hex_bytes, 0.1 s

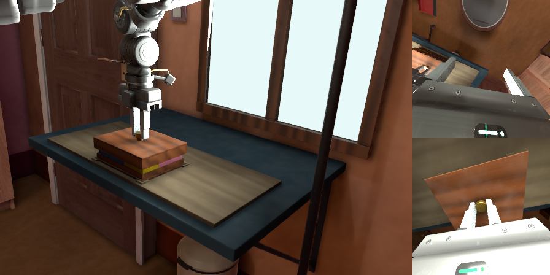R -154 314 878, 1 100 0, 76 0 -65, 24. L -516 69 814, 0 100 0, -91 0 42, 110. Camera 407, 2 34 94, 100 -5 0

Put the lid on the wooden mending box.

807801829800800800D3B800800800800800800000
